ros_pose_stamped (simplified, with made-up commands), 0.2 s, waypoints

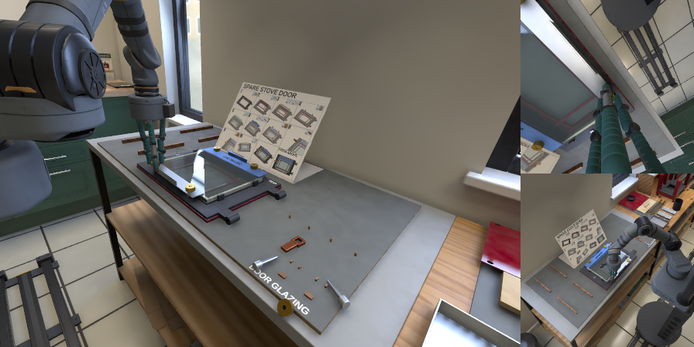R 434 199 63, 0 0 -100, -100 -7 0, 23. Base. Camera 123 -526 385, 67 61 -43, 69 -72 7
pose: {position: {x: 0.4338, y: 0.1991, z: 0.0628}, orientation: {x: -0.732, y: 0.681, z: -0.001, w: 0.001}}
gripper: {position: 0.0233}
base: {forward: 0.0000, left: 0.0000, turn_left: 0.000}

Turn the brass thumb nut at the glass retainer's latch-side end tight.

pose: {position: {x: 0.4339, y: 0.1984, z: 0.0631}, orientation: {x: -0.546, y: 0.838, z: -0.002, w: 0.000}}
gripper: {position: 0.0325}
base: {forward: 0.0000, left: -0.0007, turn_left: 0.000}
